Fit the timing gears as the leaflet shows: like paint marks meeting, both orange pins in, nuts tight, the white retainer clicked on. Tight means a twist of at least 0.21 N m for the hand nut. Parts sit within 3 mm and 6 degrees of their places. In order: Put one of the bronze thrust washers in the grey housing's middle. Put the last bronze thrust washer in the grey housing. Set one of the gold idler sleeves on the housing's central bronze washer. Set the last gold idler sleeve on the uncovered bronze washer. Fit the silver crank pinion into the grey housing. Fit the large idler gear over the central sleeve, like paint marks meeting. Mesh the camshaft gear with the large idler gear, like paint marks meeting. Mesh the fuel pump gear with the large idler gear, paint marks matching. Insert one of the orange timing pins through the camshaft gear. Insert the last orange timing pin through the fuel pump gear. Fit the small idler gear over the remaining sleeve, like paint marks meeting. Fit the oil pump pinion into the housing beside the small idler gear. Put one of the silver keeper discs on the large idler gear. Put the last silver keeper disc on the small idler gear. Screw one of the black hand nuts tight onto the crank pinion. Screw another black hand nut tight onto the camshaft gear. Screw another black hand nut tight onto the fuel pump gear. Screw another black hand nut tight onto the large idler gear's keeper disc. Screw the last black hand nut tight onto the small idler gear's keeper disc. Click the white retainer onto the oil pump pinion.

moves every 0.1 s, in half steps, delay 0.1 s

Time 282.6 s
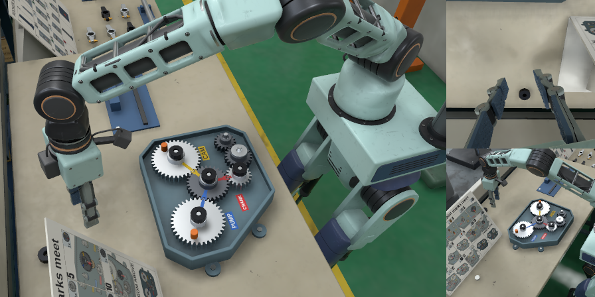C549 R446673359494600497557501418049e531574377

R424544461496502505500
R443568470496502505500
R467568482495502504500
R486554495
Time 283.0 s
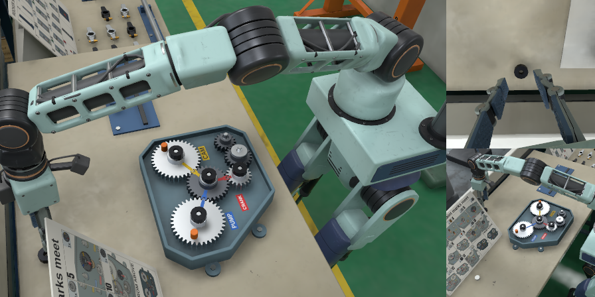C549 R429682351492600495556501417049e518595379

R497528500498500504500
hold
hold
R498500501
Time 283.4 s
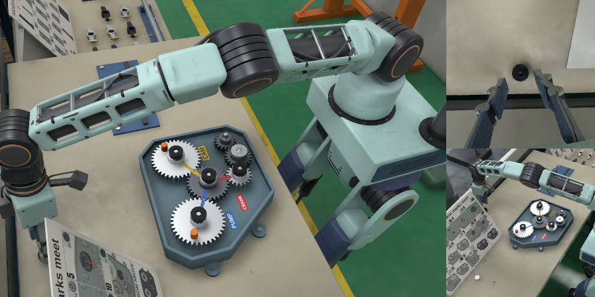C549 R428689350490599494556500417049e516599379

hold
R500504500
R500518500e501512494
R500532500e498520494
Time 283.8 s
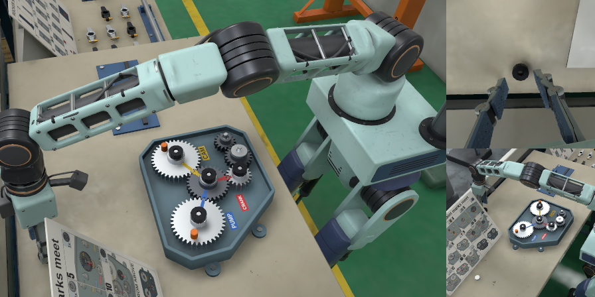C549 R427690350490599494556500417049e516599379

R499538498e498522497
R498534501
R500520500
R500506500
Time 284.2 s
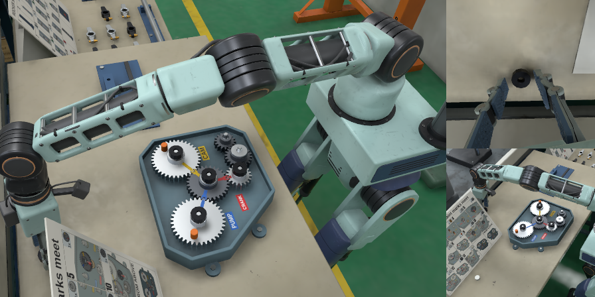C549 R427697350490599494556500417049e515604378

hold
R500500500
R500500500500500500470
hold
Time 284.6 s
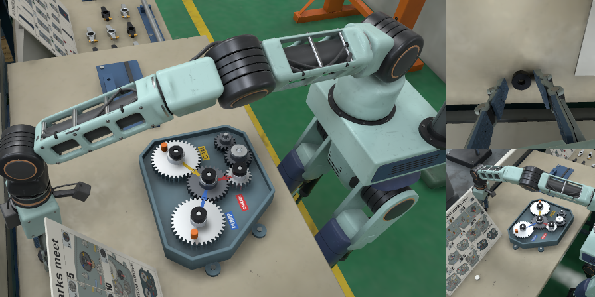C549 R427698350490599494556500417048e515604378

hold
hold
hold
hold
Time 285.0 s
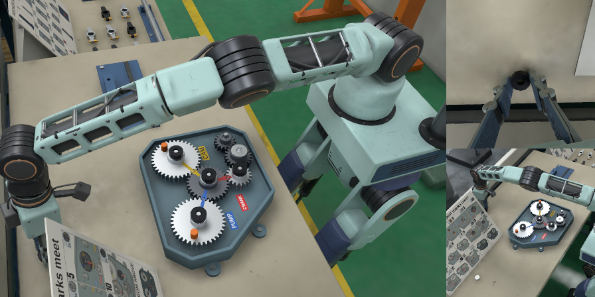C549 R427698350490599494556500417031e515604378

hold
hold
R499474498
R499446498
R500422500
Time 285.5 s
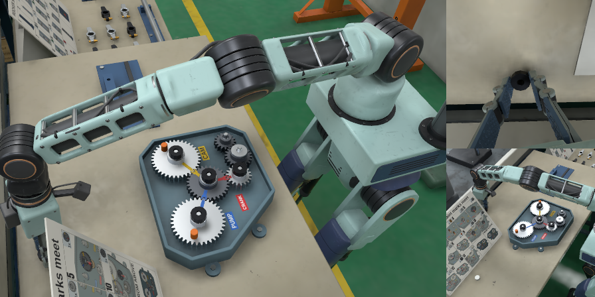C549 R427696350490599494556500417031e516603378

R501418502
R500446500
R500482500
hold
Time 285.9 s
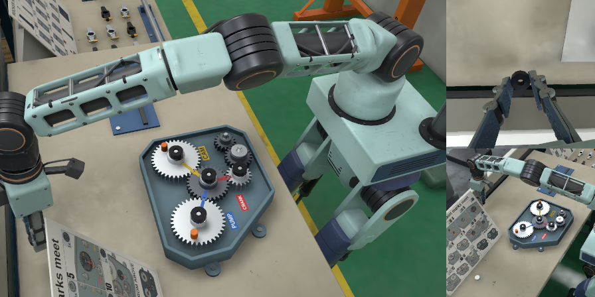C549 R427680350490599494556500417031e517596379

R500500500
R503494500
R504478502500496500500
R513460508500488500500
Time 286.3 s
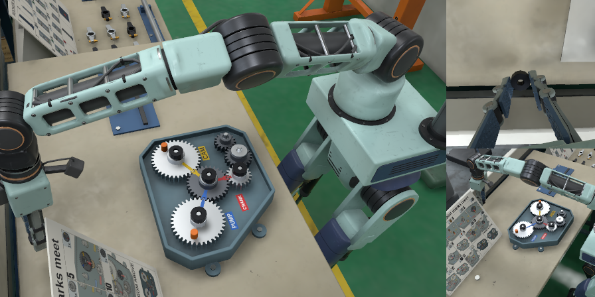C549 R427680350490599494556500417031e517595379

R534460522500478500500
R553470535500468500500
R566484543500464500500e549414506
R572494547500464497500
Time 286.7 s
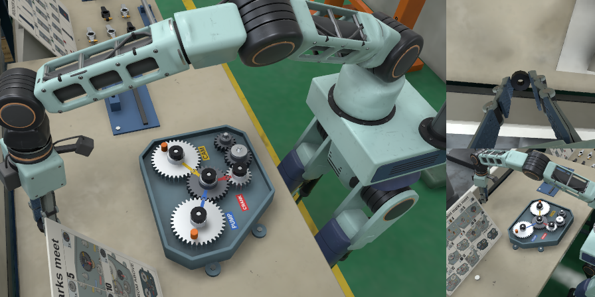C549 R434673354490599492568500427031e523582380

R570498545502466496500
R570500545503464498500
R572500544502464499500
R572498547502464499500
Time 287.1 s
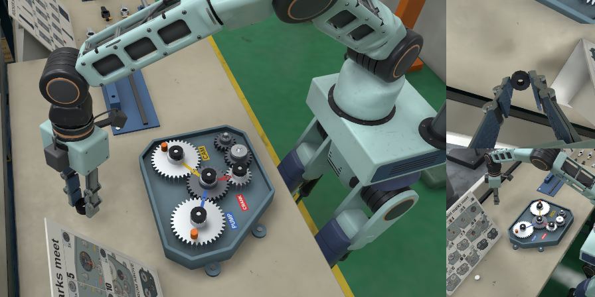C549 R449672364493599490586501448031e533566384

R569498546502464499500
R568500545500464497500e530458530
R569500543500464497500
R568498545502466499500
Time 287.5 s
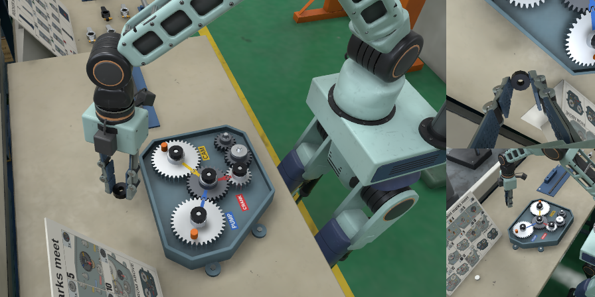C549 R465673374496599488597501474031e540554392

R569498546502464499500
R570498545500464497500
R570500545502464499500
R568500545502466499500
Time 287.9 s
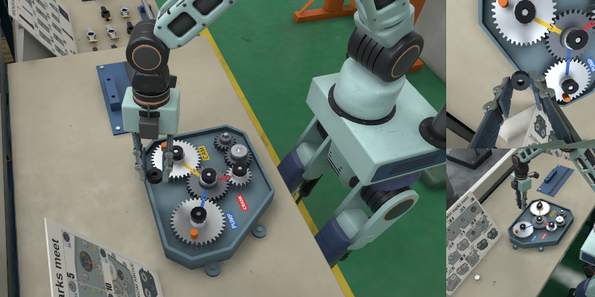C549 R481672384499599488600501501031e548546400

R568500545502464499500
R569498543500464497500
R570498545500464497500
R569500543500464500500
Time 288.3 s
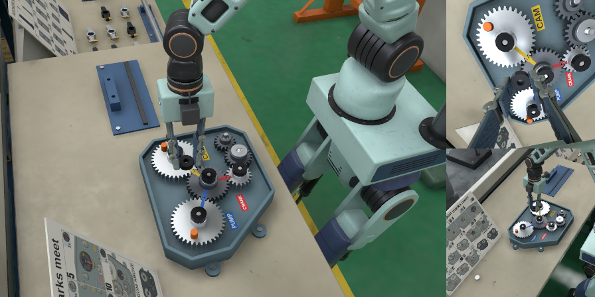C549 R496672393502599489596501528031e555540409

R568500545500466500500
R568498545502466499500
R570498545500464497500
R565502541500466497500
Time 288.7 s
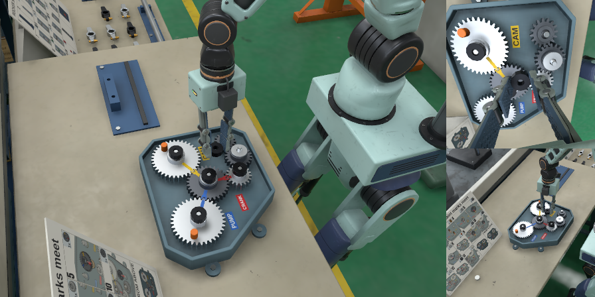C549 R511672403504599490585502553031e564536416

R551512532502474499500
R534520522502482499500
R515516511
R504506502500498500500
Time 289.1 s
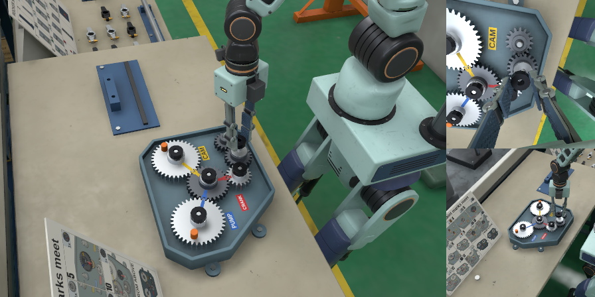C549 R523675410507599491572501569031e569534420

hold
R500498500
hold
hold
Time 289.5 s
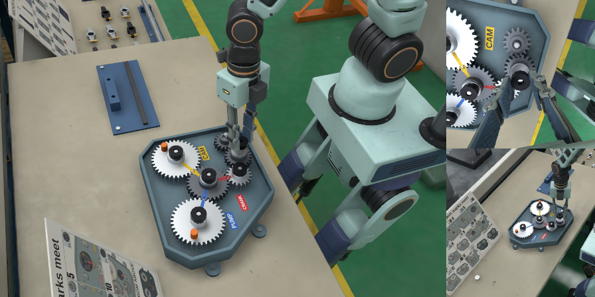C549 R524676411507599491571501570031e569534420

R500510500
R498520501503500500500
R498520501
R500516500e488506487
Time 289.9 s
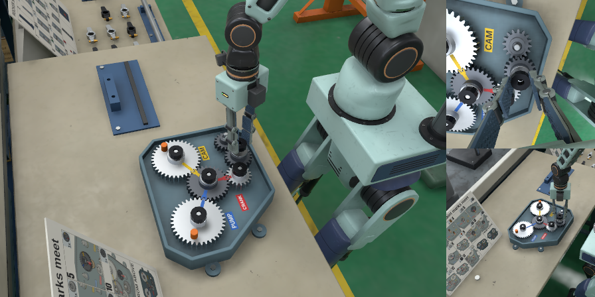C549 R523678411507599493571500570031e567535419

R500510500
hold
hold
R498502501500500500514
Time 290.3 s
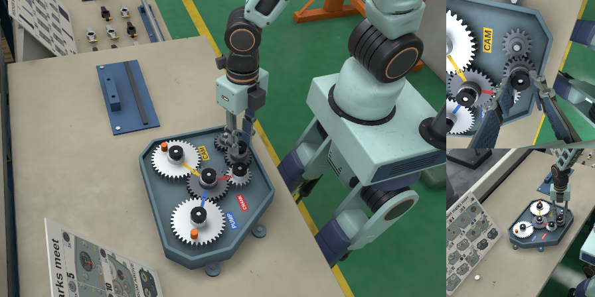C549 R523680411507599492572500570031e565536417

R498502501500500500509
hold
hold
R502498499505500504500
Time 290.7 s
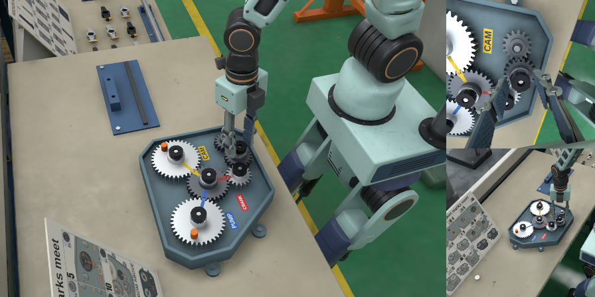C549 R523680411507599492572501570045e565536417

R503494498514500512500
R502492496513500515500
hold
hold
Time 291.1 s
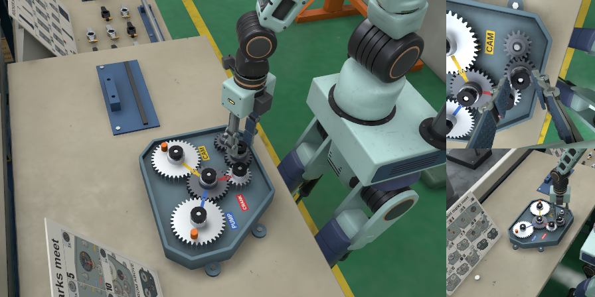C549 R524679410499600500572501570040e570535417

hold
R500500500500500500478
hold
hold
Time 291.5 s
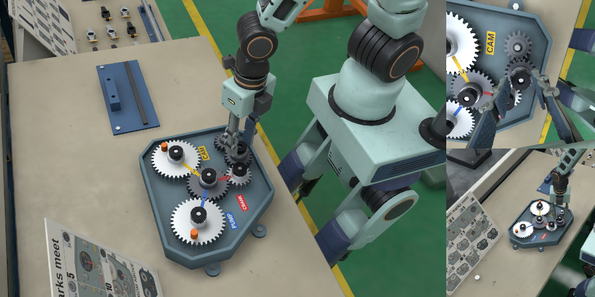C549 R524679410499600500572501570036e570535417

hold
hold
hold
hold
